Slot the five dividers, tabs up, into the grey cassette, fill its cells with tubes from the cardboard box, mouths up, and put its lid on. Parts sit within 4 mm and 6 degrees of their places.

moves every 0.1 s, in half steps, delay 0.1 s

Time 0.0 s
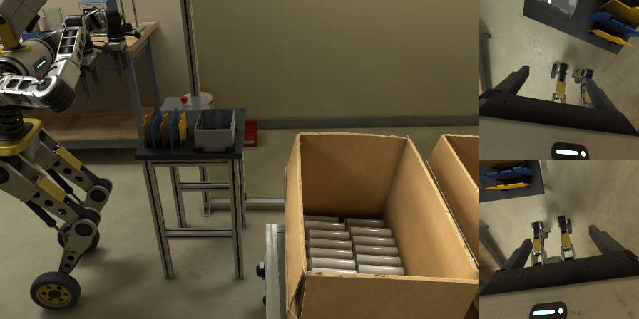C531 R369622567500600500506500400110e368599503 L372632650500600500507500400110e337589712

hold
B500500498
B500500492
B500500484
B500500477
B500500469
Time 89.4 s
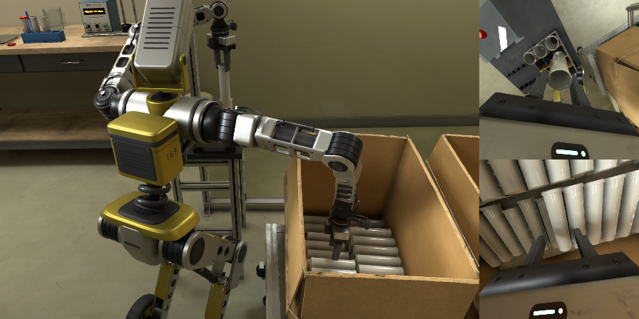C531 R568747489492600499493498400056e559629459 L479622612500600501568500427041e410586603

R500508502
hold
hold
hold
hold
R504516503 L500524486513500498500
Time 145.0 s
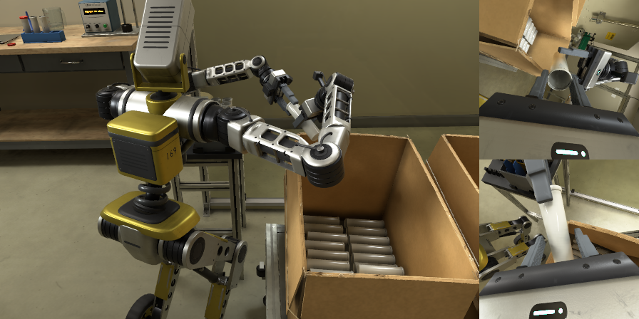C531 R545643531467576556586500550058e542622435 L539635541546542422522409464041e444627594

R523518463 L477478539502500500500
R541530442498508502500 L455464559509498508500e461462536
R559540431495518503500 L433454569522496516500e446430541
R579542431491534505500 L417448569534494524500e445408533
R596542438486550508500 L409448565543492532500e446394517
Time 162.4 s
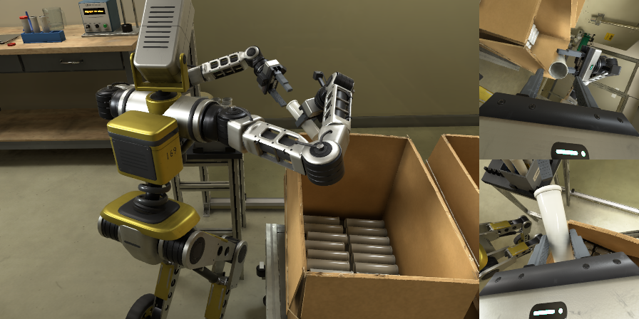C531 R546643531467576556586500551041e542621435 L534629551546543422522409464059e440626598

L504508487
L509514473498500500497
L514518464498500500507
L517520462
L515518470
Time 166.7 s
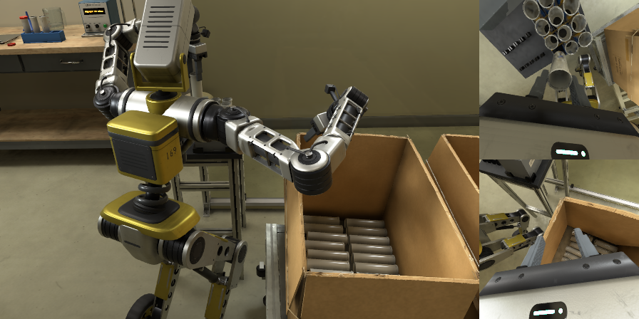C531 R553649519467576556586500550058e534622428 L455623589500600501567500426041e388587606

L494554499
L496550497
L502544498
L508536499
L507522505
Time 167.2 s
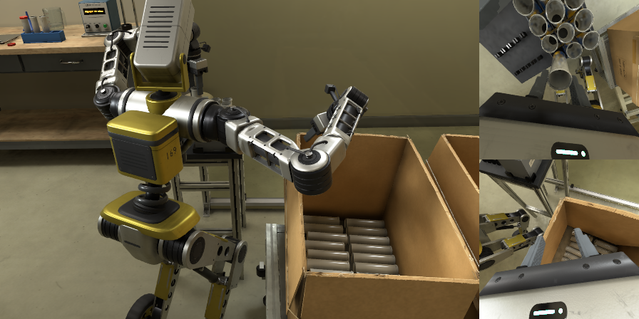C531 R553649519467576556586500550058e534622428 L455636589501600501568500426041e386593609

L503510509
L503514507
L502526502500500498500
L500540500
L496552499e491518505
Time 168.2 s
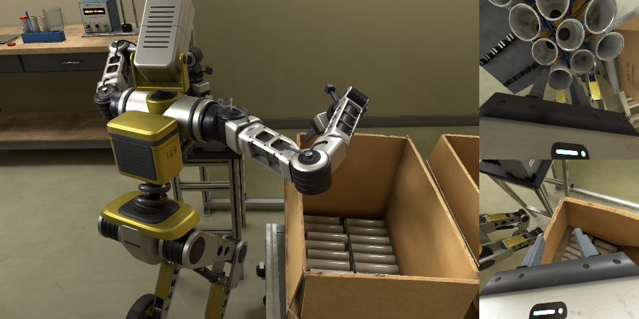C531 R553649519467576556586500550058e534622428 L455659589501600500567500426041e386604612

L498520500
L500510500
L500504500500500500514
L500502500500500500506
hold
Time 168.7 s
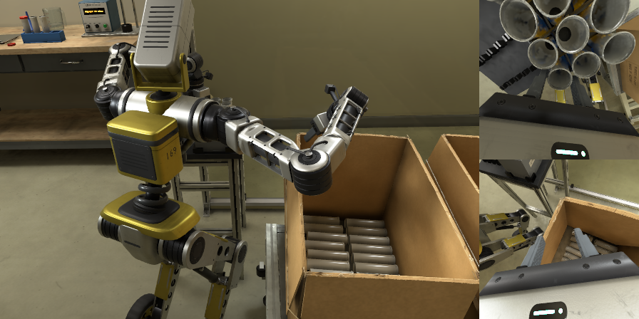C531 R553649519467576556586500550058e534622428 L455662589501600500567500426055e386605612

hold
L500496500
L500476500
L499456504
L492442525
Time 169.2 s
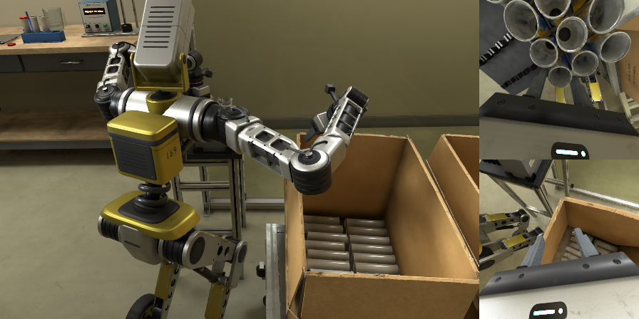C531 R553649519467576556586500550058e534622428 L455659589501600500567499426047e386604612

L485438552
L475460583
L467488606
L463504615e462514495
L463508615
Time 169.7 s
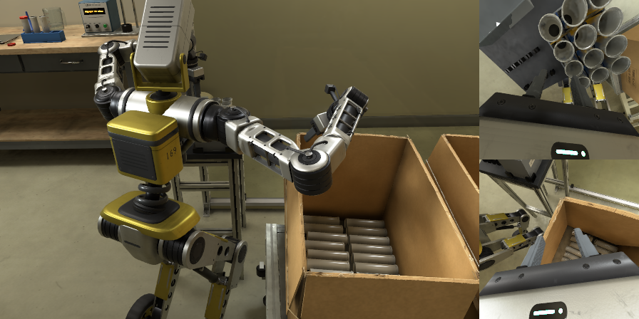C531 R553649519467576556586500550058e534622428 L448649610501600500567499426047e377603611

L463510615
L463516615502500502504
L463520615
L464524613
L464528609
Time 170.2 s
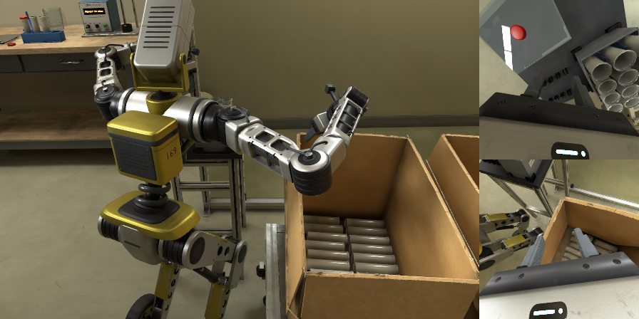C531 R553649519467576556586500550058e534623428 L437652641501600500567499426051e372608611

L468526602e525508508
L476520581e527502507
L481516560502500500503
L489510537
L497506520
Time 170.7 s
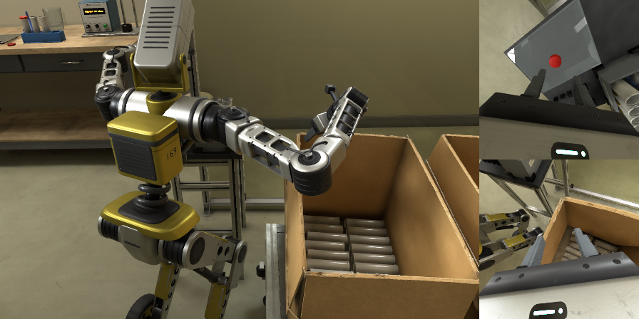C531 R553649519467576556586500550058e534623428 L429658663501600499567499426051e378611612

L501502508
L502500502502500500503
L500500500502500500503
L500500500500500500496
hold
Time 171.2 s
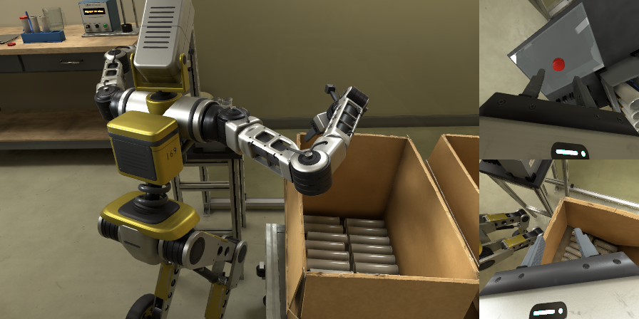C531 R553649519467576556586500550058e534623428 L429658665500600500567500426050e380611613

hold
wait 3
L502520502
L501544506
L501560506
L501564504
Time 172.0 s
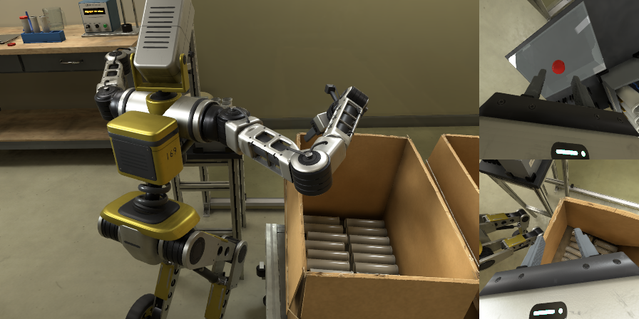C531 R553649519467576556586500550058e534623428 L430665666500600500567500426050e380615613

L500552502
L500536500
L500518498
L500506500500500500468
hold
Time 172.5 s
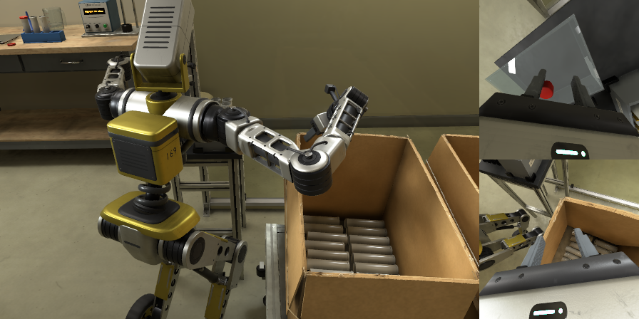C531 R553649519467576556586500550058e534623428 L430675666500600500567500426050e380619614

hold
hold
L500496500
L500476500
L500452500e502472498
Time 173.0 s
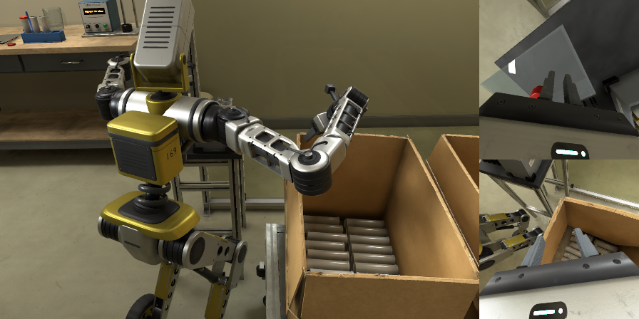C531 R553649519467576556586500550058e534623428 L430674666500600500567500426018e380618614

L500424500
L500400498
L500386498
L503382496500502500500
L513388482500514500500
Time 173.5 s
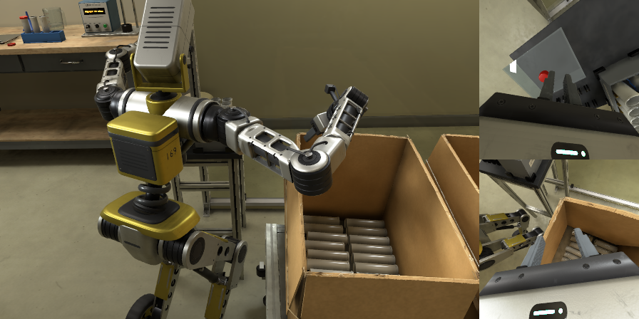C531 R553649519467576556586500550058e534623428 L430649666501600500567500426018e383606612

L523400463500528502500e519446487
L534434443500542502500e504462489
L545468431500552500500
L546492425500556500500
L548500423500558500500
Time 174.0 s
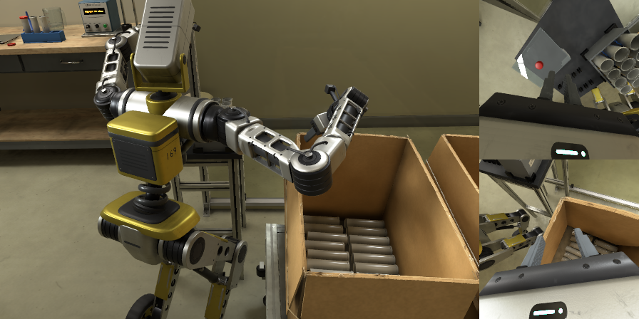C531 R553649519467576556586500551058e534623428 L437630654500600500542500409018e385598610

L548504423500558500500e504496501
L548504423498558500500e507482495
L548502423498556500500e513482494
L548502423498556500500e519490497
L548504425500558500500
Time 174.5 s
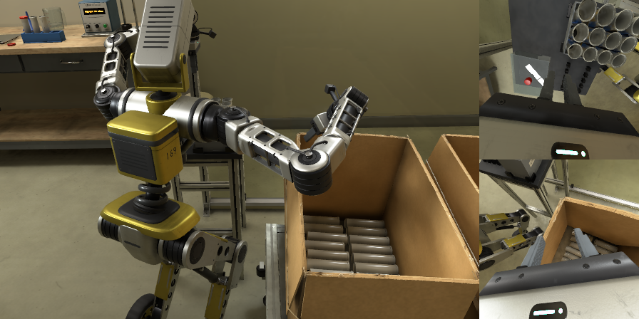C531 R553649519467576556586500550058e534623428 L452631631500600500482500402018e387596610

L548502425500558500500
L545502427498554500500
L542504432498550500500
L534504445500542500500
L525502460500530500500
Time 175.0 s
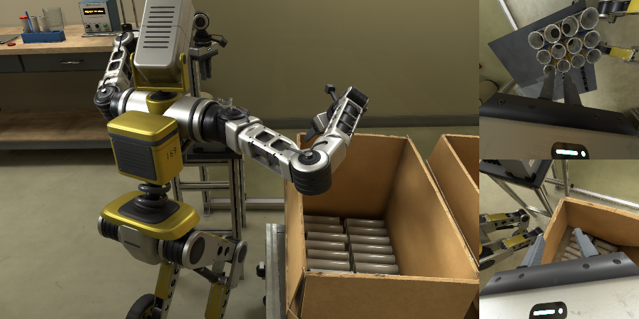C531 R553649519467576556586500550058e534623428 L465632611500600500435500424018e396595610

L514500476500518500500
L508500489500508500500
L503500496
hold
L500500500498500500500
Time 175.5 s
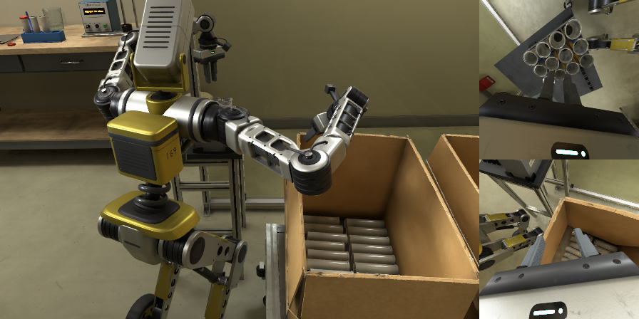C531 R553649519467576556586500550058e534623428 L468632607500600500426500432018e398595609

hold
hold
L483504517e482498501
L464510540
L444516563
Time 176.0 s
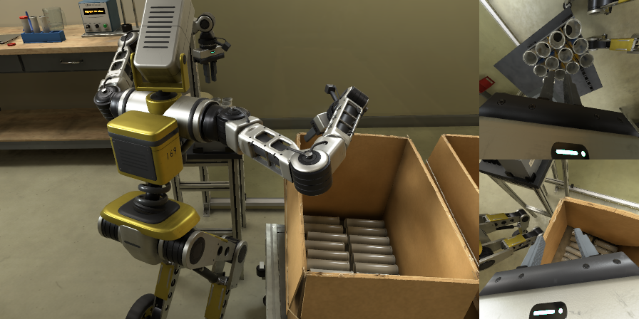C531 R553649519467576556586500550058e534623428 L466632608500600499426500432018e397595610

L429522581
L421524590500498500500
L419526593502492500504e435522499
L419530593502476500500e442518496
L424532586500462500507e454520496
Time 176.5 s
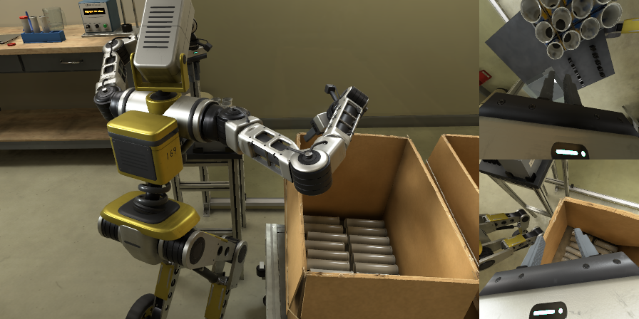C531 R553649519467576556586500550058e534623428 L447638630500600499428500430020e380602611

L439532568500450500500e466518496
L457528549502442500504e480512498
L467524539502438500500e486512500
L467524537500438500505e490510500
L469526537500438500500e490508498
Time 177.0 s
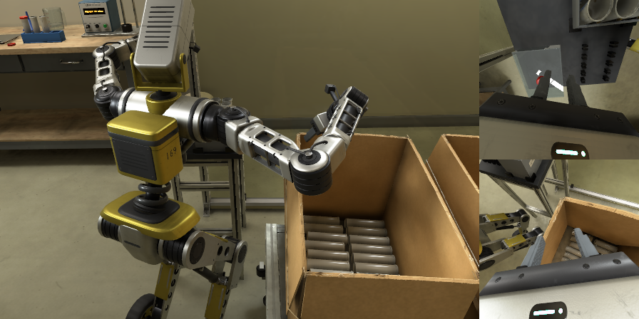C531 R553649519467576556586500550058e534623428 L430647648501600500475500403036e370607610

L469524535500438500505
L467524535500440500500
L469524535500440500505
L469524535500440500500
L469524535500442500503
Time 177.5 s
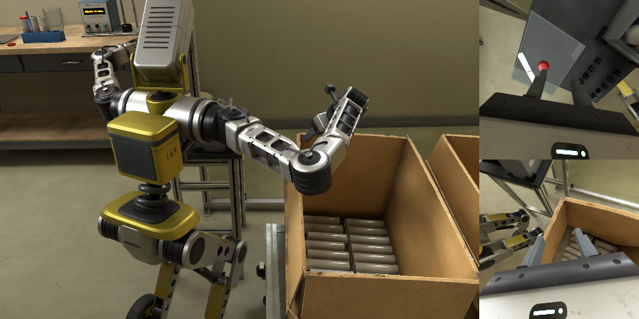C531 R553649519467576556586500550058e534623428 L421654658501600500534499406046e369610610

L474522530500450500500
L480516523502460500500e498498500
L487510514502474502500
L492504509500486500500
L497502504500494500500
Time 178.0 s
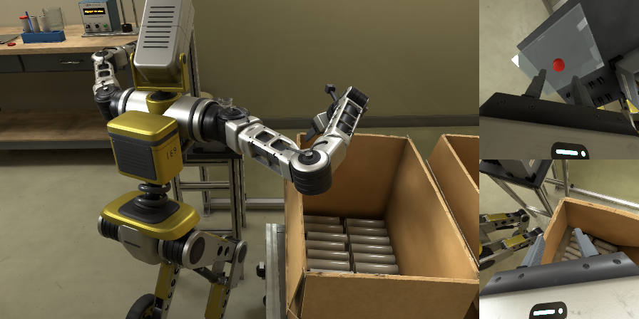C531 R553649519467576556586500550058e534622428 L416658664500600500566500424049e369611610

hold
hold
hold
hold
L502522500
L504544501
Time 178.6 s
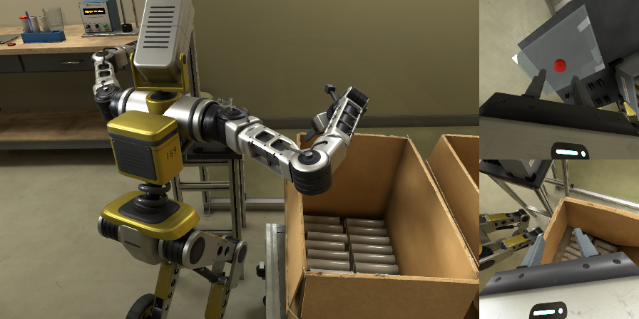C531 R553649519467576556586500550058e534623428 L415658665500600500568500426049e369611610

L502560500
L502564500
L502554498
L500536498
L500516500
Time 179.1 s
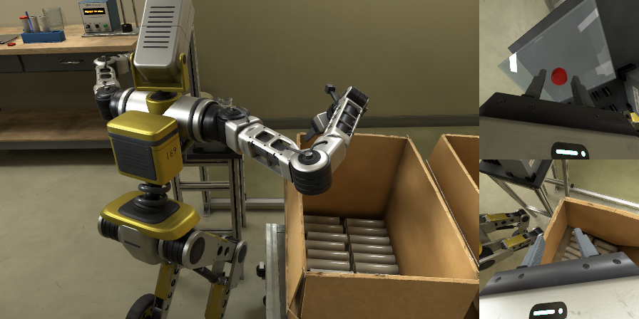C531 R553649519467576556586500550058e534623428 L416673665500600500568500426049e368617611

hold
hold
L500500500500500500469
hold
hold
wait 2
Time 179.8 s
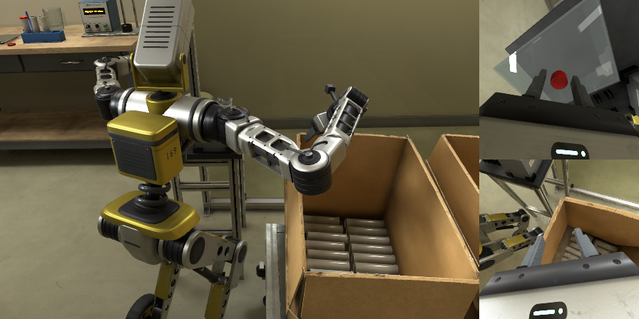C531 R553649519467576556586500550058e534623428 L416675665500600500568500426029e368618611

hold
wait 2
L500476500
L500446498
L507410495500504498500e503462496
L510386490500506500500e509450495
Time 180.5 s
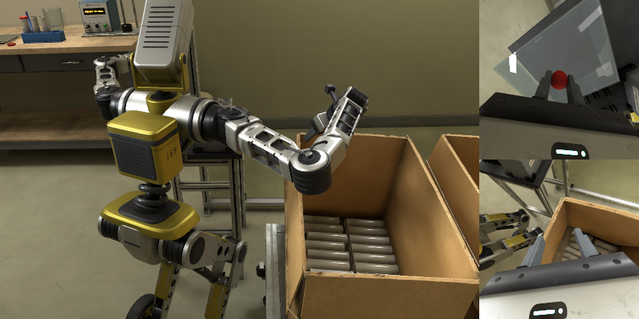C531 R553649520467576556586500550058e534623428 L416670665500600500568500426029e368616610

L513374486500508500500e517448497
L515376482500512500500e521450496
L531388465500526500500e523456496
L546404447500540500500e521460494
L559442431500550500500e517474497
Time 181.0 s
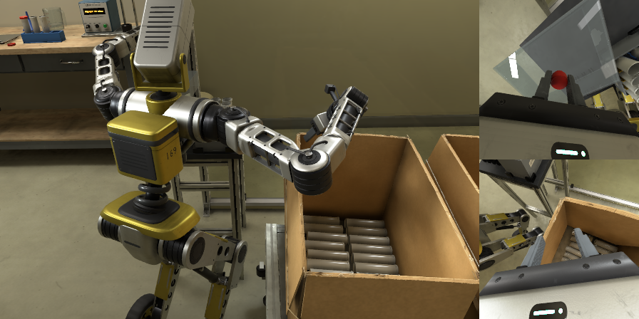C531 R552649519467576556586500550058e534623428 L422635658500600500554500416029e374601609

L566476424500558500500e511488498
L569496423500560500500e514486499
L569500421500560500500e519480497
L569502421500560500500e526484501
R500500500 L569502421498562500500e534492504
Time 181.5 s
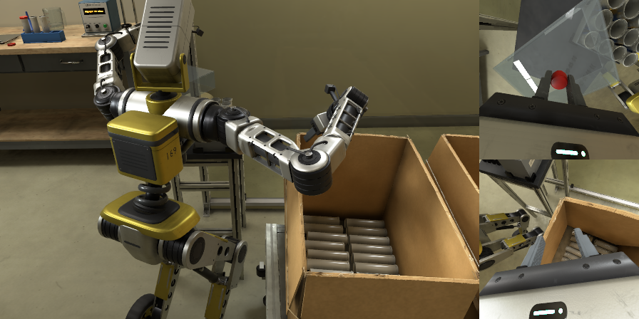C531 R553649519467576556586500550058e534623428 L439630639500600500506500400029e377597609

L569502421498562500500e540494503
L569502423500560500500e546494502
L567500422500558500500e551494501
L564500426500556500500e553494499
L551500440500546500500e545494498
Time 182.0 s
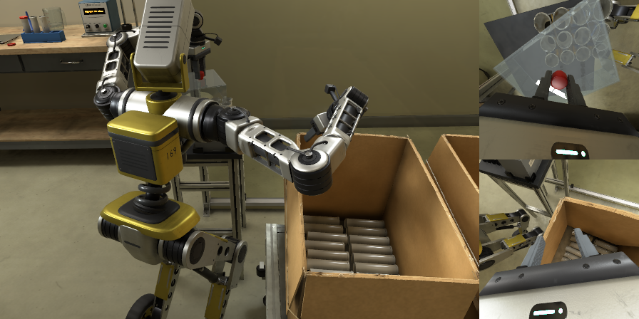C531 R553649519467576556586500550058e534623428 L458631617500600500449500414029e389595609

L538500458500532500500
L523500474498520500500
L513500486498510500500
L505498495500504498500
hold
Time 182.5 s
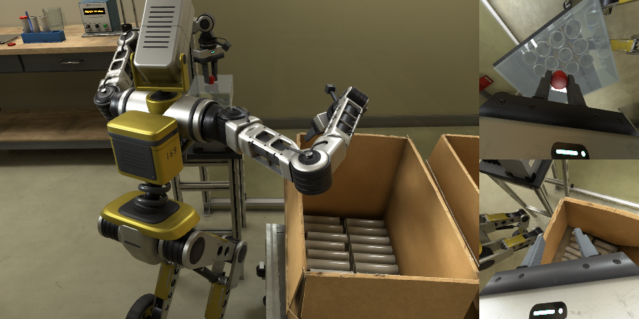C531 R553649519467576556586500551058e534622428 L468632607500600499427499432029e398594609

L498498500500500500500
hold
L500498500
hold
hold
L500520500
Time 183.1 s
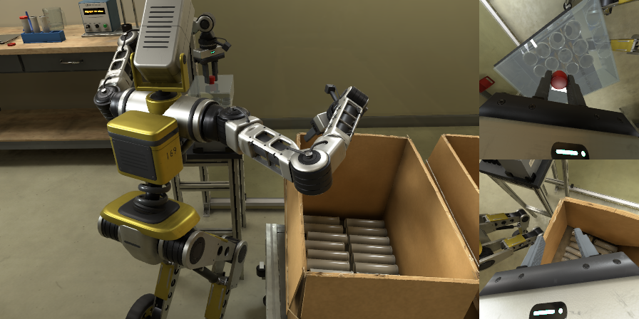C531 R553649519467576556586500550058e534622428 L468632606500600500427500432029e398594609

L500546502
L500560502
L500562500e492526509
L500556500e493522507
L498544500e495516505
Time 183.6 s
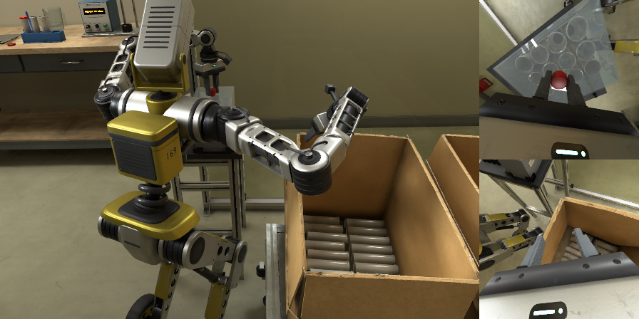C531 R553649519467576556586500550058e534623428 L468646607500600500427500432029e397600611

L498532500
L500522500
L500520500
L500518500
L500510500
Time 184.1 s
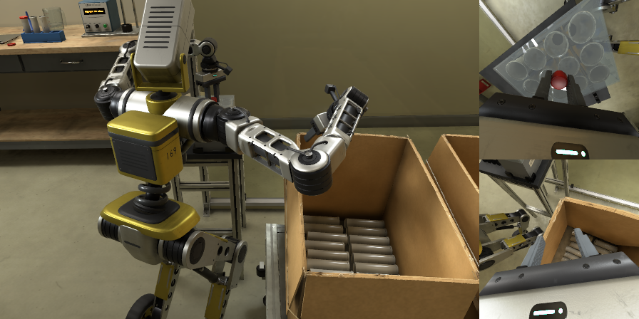C531 R553649519467576556586500550058e534623428 L468654607500600500427500432029e396604612

hold
hold
hold
hold
L500498500
hold
hold
hold
L500500500500500500526
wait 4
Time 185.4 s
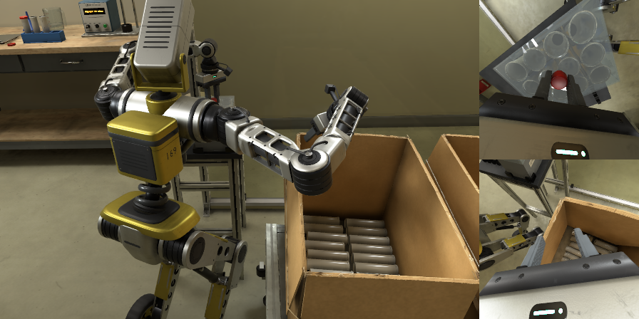C531 R553649519467576556586500550058e534623428 L468655607500600500427500432037e396605613

hold
L500494500
L500482500
L500464498
L500440498
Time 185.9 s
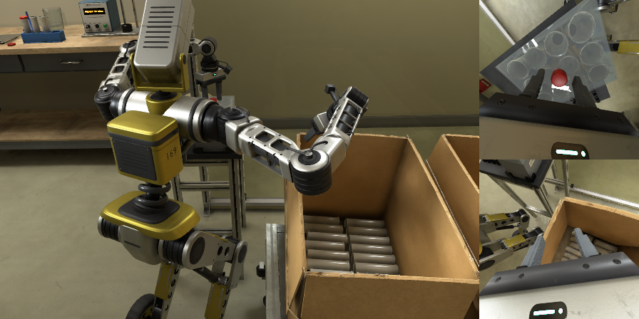C531 R553649519467576556586500550058e534623428 L468652607500600500427500432055e396604612

L500428500
L500428500
L500438500e504468489
L500456500
L500476500
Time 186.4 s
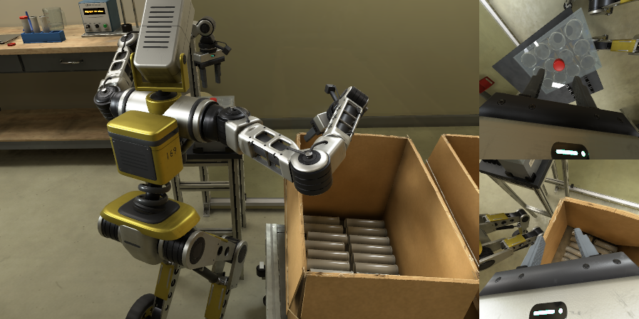C531 R553649519467576556586500550058e534622428 L468633607501600500427500432055e397595609

L500490500
hold
hold
hold
hold
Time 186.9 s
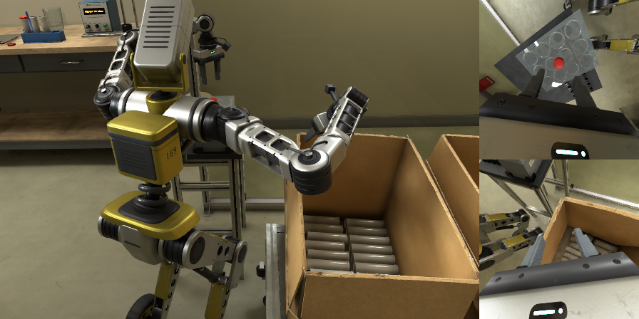C531 R553649519467576556586500550058e534622428 L468632607500600500427500432055e398595609

hold
hold
hold
hold
hold
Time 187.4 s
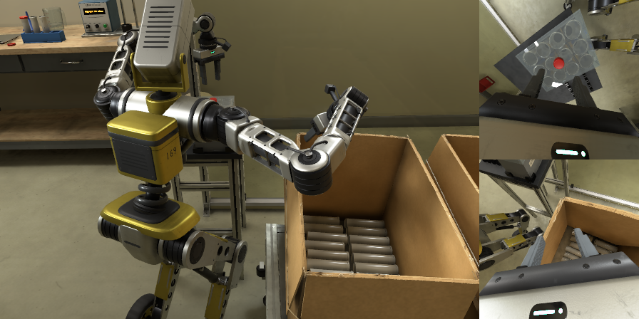C531 R553649519467576556586500550058e534622428 L468632607500600500427500432055e398595609

done
